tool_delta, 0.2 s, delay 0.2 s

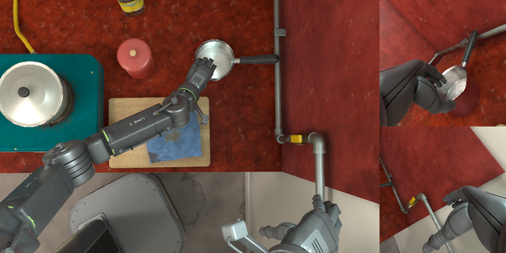R 164 503 -118, 0 100 0, 88 0 47, 81, tips 13 -10 103, 18 89 104, 3 90 105, -11 90 102, -24 88 86. L 66 979 199, 18 93 31, -49 36 -80, 36, tips 13 -15 105, 17 -63 106, 4 -64 105, -11 -64 103, -23 -66 92. Camera 1700, 1 100 4, 100 -1 0

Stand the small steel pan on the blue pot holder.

R500500500500500500500 L501514537500500500499t500500500i500500500m500500500r500500500l500499500
